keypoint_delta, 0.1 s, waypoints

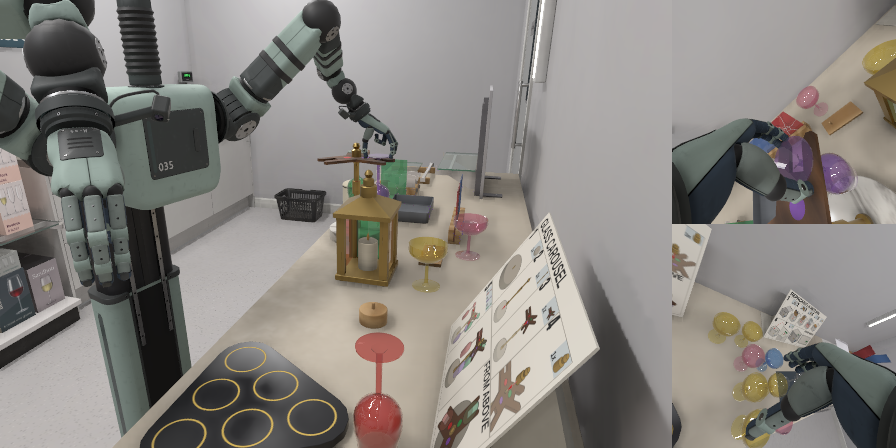R -215 164 395, -1 100 0, 46 0 -89, 81, tips 13 -10 103, 18 89 104, 3 90 105, -11 90 102. L 118 242 1276, 0 100 1, -100 0 7, 59, tips 13 -5 105, 20 -76 105, 6 -76 105, -8 -36 48. Base. Camera 513, 0 33 94, 100 1 0

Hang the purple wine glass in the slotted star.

R501500500498501499498501499 L499502501514500499486500499t501492500i500504500m500503500r500501501 B500500500
